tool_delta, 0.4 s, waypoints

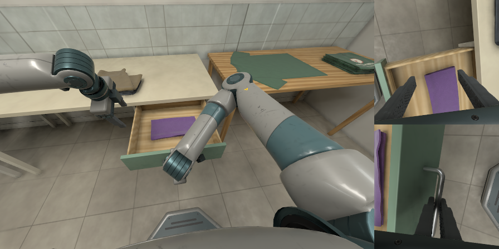R -42 592 261, -6 91 40, 14 41 -90, 12. L -278 375 393, -5 93 37, -13 -38 92, 90. Base. Head -8 48. Camera 1306, 0 75 67, 100 0 0

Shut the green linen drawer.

R502354565500500501488 L500500501
